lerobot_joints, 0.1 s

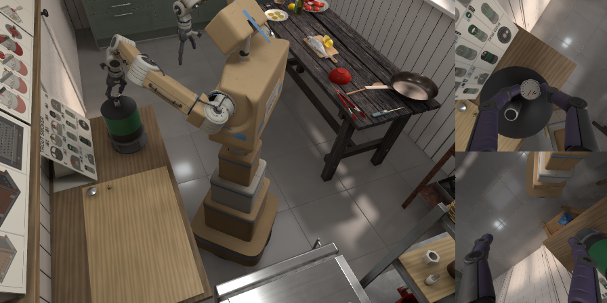R joints 133 18 -107 97 -83 39 75, 371 -175 1237, 0 0 -100, 0 100 0, 126, tips 0 -74 146, 0 74 147. L joints 116 2 -122 53 -66 28 -137, 573 157 1168, 29 -6 -96, -20 -98 0, 28, tips 0 22 145, 0 -23 146. Torso joints 627. Base. Camera -332 1029 2148, 24 -60 -77, -92 -39 2
{"right_j1.pos": 132.8, "right_j2.pos": 17.9, "right_j3.pos": -106.7, "right_j4.pos": 97.1, "right_j5.pos": -83.4, "right_j6.pos": 39.5, "right_j7.pos": 75.4, "right_grip.pos": 100, "right_thumb_x.pos": 0.0, "right_thumb_y.pos": -74.4, "right_thumb_z.pos": 146.1, "right_index_x.pos": 0.0, "right_index_y.pos": 73.6, "right_index_z.pos": 146.7, "left_j1.pos": 115.7, "left_j2.pos": 2.4, "left_j3.pos": -122.3, "left_j4.pos": 52.9, "left_j5.pos": -65.7, "left_j6.pos": 27.8, "left_j7.pos": -136.7, "left_grip.pos": 22, "left_thumb_x.pos": 0.0, "left_thumb_y.pos": 21.6, "left_thumb_z.pos": 145.0, "left_index_x.pos": 0.0, "left_index_y.pos": -23.1, "left_index_z.pos": 146.1, "t1.pos": 627.3, "forward.pos": 0.0, "left.pos": 0.0, "turn_left.pos": 0.0}

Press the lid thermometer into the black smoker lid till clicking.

{"right_j1.pos": 132.8, "right_j2.pos": 17.9, "right_j3.pos": -106.7, "right_j4.pos": 97.1, "right_j5.pos": -83.4, "right_j6.pos": 39.5, "right_j7.pos": 75.4, "right_grip.pos": 100, "right_thumb_x.pos": 0.0, "right_thumb_y.pos": -74.4, "right_thumb_z.pos": 146.1, "right_index_x.pos": 0.0, "right_index_y.pos": 73.6, "right_index_z.pos": 146.8, "left_j1.pos": 115.5, "left_j2.pos": 2.8, "left_j3.pos": -122.1, "left_j4.pos": 53.5, "left_j5.pos": -65.5, "left_j6.pos": 27.3, "left_j7.pos": -136.5, "left_grip.pos": 11, "left_thumb_x.pos": 0.0, "left_thumb_y.pos": 13.6, "left_thumb_z.pos": 141.9, "left_index_x.pos": 0.0, "left_index_y.pos": -10.1, "left_index_z.pos": 142.1, "t1.pos": 627.4, "forward.pos": -0.1, "left.pos": 0.0, "turn_left.pos": 0.0}
